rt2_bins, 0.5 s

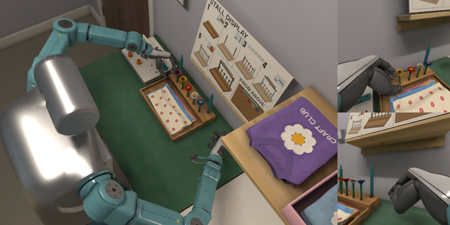R 598 -116 111, 32 77 -56, 88 -2 48, 0, tips 21 44 80, 18 47 124, 6 44 75. L 576 230 168, 0 -57 -82, -100 0 0, 26, tips 15 -26 124, 21 -68 126, 4 -67 125. Base. Camera 64 -556 1399, 28 42 -86, 85 -53 2

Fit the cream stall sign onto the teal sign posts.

0 128 115 128 128 128 128 255 128 128 128 128 128 128 128 128 128 128 128 128 128 128 128 185 128 128 128 128 128 128 128 128 128 128 140 128
